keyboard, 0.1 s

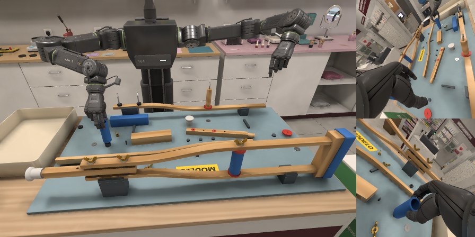R -292 429 616, 0 100 0, 8 0 -100, 27, tips 13 20 105, 20 59 105, 6 60 105, -8 33 49, -18 34 43. L 378 287 759, 0 100 0, 65 0 76, 32, tips 13 -8 105, 13 -69 105, 5 -37 62, -8 -34 55, -18 -33 50. Base. Camera 551, -1 55 83, 100 1 0

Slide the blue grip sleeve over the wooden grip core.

R> d13 r15 w7 q2 x15
